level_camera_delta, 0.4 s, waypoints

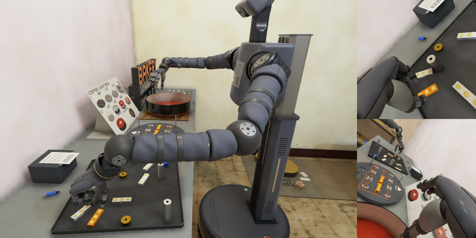R -128 296 1311, -15 90 -41, -30 -44 -85, 96, tips 15 -12 123, 21 106 124, 4 106 125, -13 107 122, -28 104 102. L -239 440 455, -2 100 0, 98 2 -19, 16, tips 15 -25 125, 15 -68 126, 6 -43 74, -10 -41 66, -22 -39 59. Base. Camera 504, 0 37 93, 100 0 0

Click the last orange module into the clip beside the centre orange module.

R500500500t500500500i500500500m500500500r500500500l500500500 L496533498501501500499i500500500m500500500r500500500l500500499 B500500500
